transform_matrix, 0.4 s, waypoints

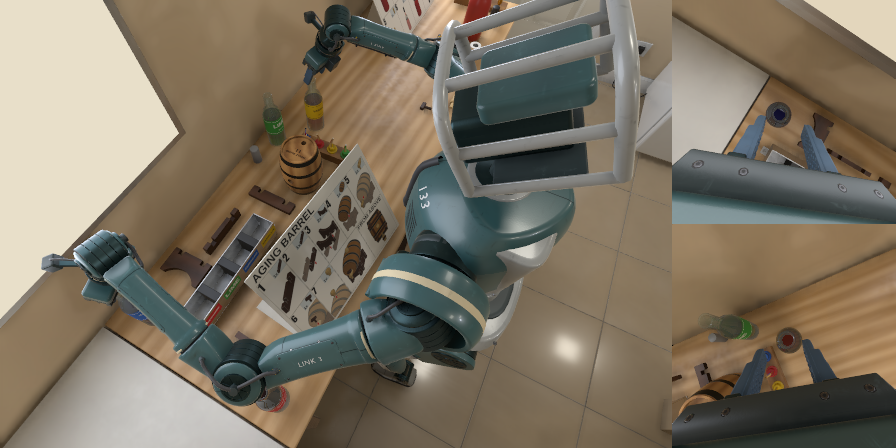R 577 -328 1028, 42 -7 -90, -18 -98 -1, 51. L 623 417 1033, 39 13 -91, 31 -95 0, 50. Base. Camera 79 418 1766, 25 -41 -88, -88 -48 -3
right matrix: 0.890 -0.176 0.421 0.577 -0.162 -0.984 -0.069 -0.328 0.427 -0.007 -0.904 1.028; gripper: 0.051
left matrix: 0.864 0.313 0.394 0.623 0.283 -0.950 0.133 0.417 0.416 -0.003 -0.909 1.033; gripper: 0.050
base: 0.000 0.000 0.000

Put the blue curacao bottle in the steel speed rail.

left matrix: 0.862 0.322 0.392 0.644 0.291 -0.947 0.137 0.429 0.415 -0.004 -0.910 0.980
